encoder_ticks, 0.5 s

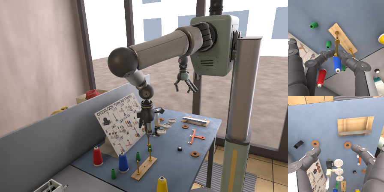R joints 91 69 -116 135 -72 -17 -26, 323 -302 247, 0 0 -100, -100 0 0, 69, tips 0 -44 145, 23 103 129, 0 43 147, -23 100 132. L joints 74 67 -112 132 -65 -29 105, 295 293 184, 1 0 -100, -71 70 0, 1, tips 0 11 144, 23 -89 140, 0 -8 146, -23 -87 141. Torso joints 926. Base. Camera -170 1039 701, 51 -80 -33, -85 -52 -5
3087,2828,723,3588,1234,1851,1751,69,0,-44,145,23,103,129,0,43,147,-23,100,132,2889,2815,773,3553,1311,1713,3241,1,0,11,144,23,-89,140,0,-8,146,-23,-87,141,926,0,0,2048

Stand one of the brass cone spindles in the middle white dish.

3086,2830,722,3590,1235,1850,1750,69,0,-44,145,23,102,130,0,43,147,-23,103,129,2957,2503,755,3562,1220,1747,3596,0,0,4,142,23,-88,140,0,3,141,-23,-79,145,926,0,0,2048
